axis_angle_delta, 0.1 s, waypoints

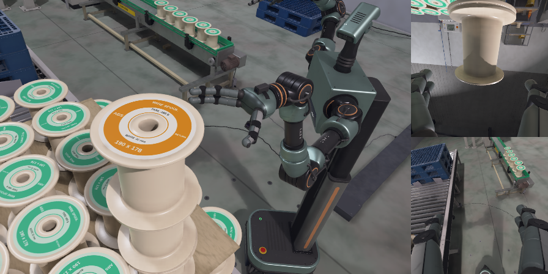R 352 -524 1575, 54 -55 -63, -76 -64 -9, 126, tips 0 -75 146, 12 74 147, -12 74 147. L 551 652 1725, 77 64 5, -64 77 0, 126, tips 0 88 137, 12 -87 138, -12 -87 138. Camera 565 1143 2112, 1 -74 -67, -100 -7 6

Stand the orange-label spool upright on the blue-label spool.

right position: 0.1 0.0 0.0; rotation: -0.15 -0.98 0.14 0.1
left position: -1.4 -1.2 0.0; rotation: -0.68 0.64 -0.36 0.3; thumb: 0.0 0.0 0.0; index: 0.0 0.0 0.0; middle: 0.0 0.0 0.1
